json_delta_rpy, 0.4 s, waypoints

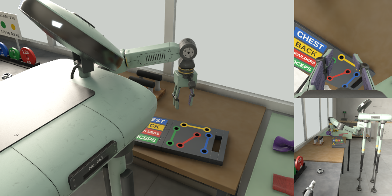R 669 -11 113, -1 0 -100, 76 -65 -1, 53. Base. Camera -262 -488 791, 69 49 -53, 58 -81 -1

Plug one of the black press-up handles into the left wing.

{"arm": {"position": {"x": 32.8, "y": 129.6, "z": 24.3}, "rotation": {"roll": 0.4, "pitch": -0.2, "yaw": 25.5}}, "base": {"forward": 0.0, "left": -0.1, "turn_left": 0.0}}
